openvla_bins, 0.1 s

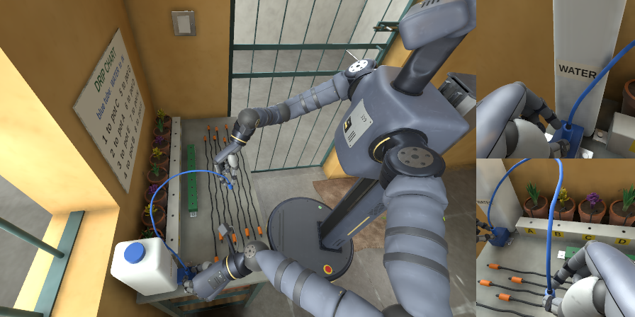R -31 80 724, 19 96 18, -98 19 5, 1, tips 15 36 125, 16 59 126, 7 45 63, -10 43 56, -22 42 50. L -139 338 619, -59 28 76, 61 -47 64, 6, tips 15 -32 124, 15 -62 125, 7 -44 74, -10 -41 65, -22 -39 59. Base. Camera 751, 6 -66 -75

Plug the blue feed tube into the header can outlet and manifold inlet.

128 128 128 128 128 128 0 128 128 128 128 128 128 128 128 128 128 128 128 128 128 128 128 126 126 135 130 127 22 128 128 128 128 128 128 128 128 128 128 128 128 128 128 128 128 128 128
